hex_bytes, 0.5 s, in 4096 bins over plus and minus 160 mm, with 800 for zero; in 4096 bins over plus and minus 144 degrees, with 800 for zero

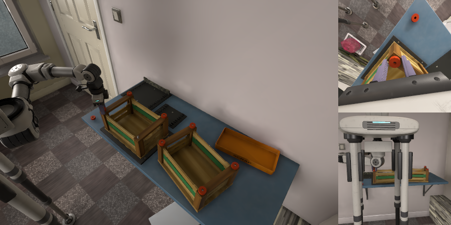R -341 714 746, 0 100 0, -20 0 98, 38. Base. Camera 873, 0 70 71, 100 -1 0

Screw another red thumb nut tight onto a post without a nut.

8028037EB7FE8004BEA84800800800
